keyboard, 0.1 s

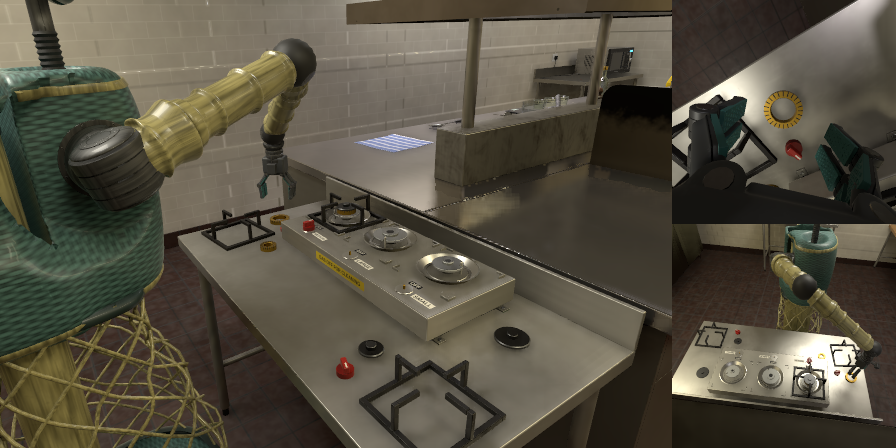R -230 551 1614, 1 100 0, 98 -1 -20, 97. Base. Camera 1475, -1 38 92, 100 3 0

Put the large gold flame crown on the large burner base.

> f3
